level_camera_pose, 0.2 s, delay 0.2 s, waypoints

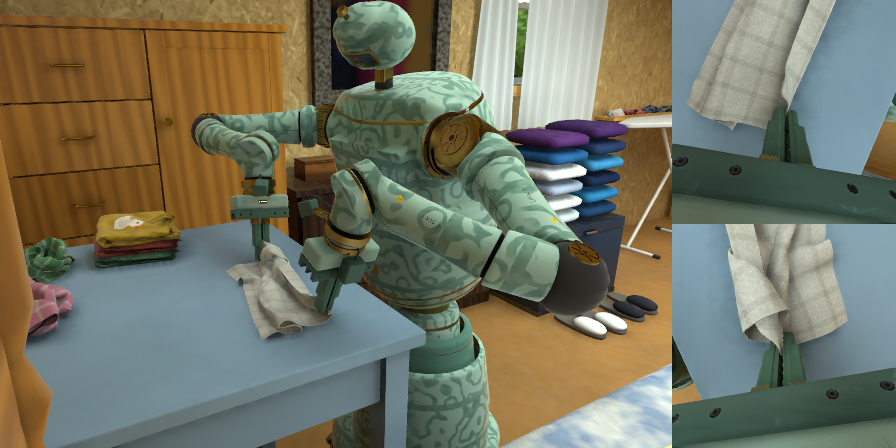R -156 361 959, 3 96 -28, -90 -9 -42, 2. L -22 358 727, -27 93 24, 81 8 57, 2. Base. Camera 1204, 0 30 95, 100 1 0
R461590490503596472410491458002 L494590432473593524581508557002 B500500500

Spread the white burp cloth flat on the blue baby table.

R460583492503596472410491458030 L494590432473593524581509557000
